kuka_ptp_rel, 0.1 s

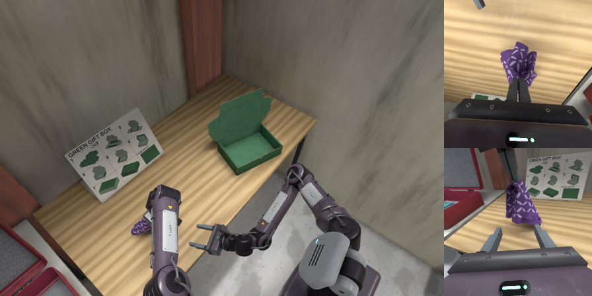R joints 71 38 -120 119 48 -55 58, 517 -12 933, 89 33 -31, 35 -94 -1, 70. L joints 113 6 -121 61 -62 23 -30, 660 43 1007, 26 -8 -96, 1 100 -8, 3. Torso joints 707. Base. Camera 144 302 2073, 39 -50 -77, -77 -63 1

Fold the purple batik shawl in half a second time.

R: PTP_REL {A1 0.11, A2 -1.03, A3 0.96, A4 -0.77, A5 0.17, A6 -0.97, A7 -0.17}
L: GRIP(0.9)
